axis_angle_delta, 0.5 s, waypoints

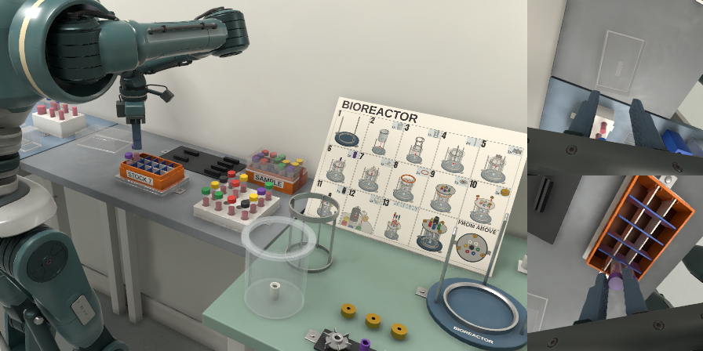R 353 -43 101, -1 1 -100, -71 -70 0, 19. L 467 216 202, 0 0 -100, -99 -16 0, 40. Base. Camera -475 -871 578, 79 42 -44, 49 -87 5

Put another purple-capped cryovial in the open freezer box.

right position: 0.0 0.1 -1.8; rotation: -0.76 -0.64 0.12 0.4; gripper: 3.4
left position: 0.0 0.0 0.0; rotation: 0.04 -0.17 -0.98 0.2
base: 0.0 0.0 0.0
